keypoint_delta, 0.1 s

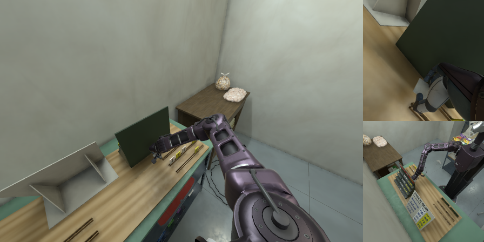R -152 621 441, 8 99 10, -79 0 61, 19, tips 14 17 91, 14 60 92, 5 37 57, -8 35 50, -18 34 45. Base. Camera 682, 0 63 78, 100 0 0

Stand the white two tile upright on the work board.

R500497501496499502503499496t500501499i500497499m500500500r500501499l500501499 B500500500
